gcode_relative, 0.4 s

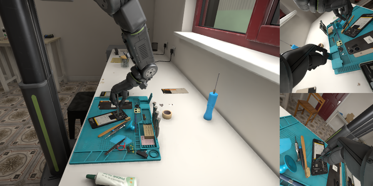R 260 -293 832, -9 2 -100, -96 26 9, 0, tips 11 33 104, 20 42 105, 5 48 105, -9 36 47, -18 35 43. L 421 -119 842, -6 0 -100, -13 99 1, 0, tips 28 -65 79, 24 -89 104, 5 -33 54, -8 -32 49, -18 -31 46. Base. Camera 189 -866 1180, 25 86 -45, 96 -26 2

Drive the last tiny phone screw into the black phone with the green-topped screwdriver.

T1 G91 G1 X-0.2 Y-0.7 Z0.8 A0.0 B0.1 C-15.6 S0.0
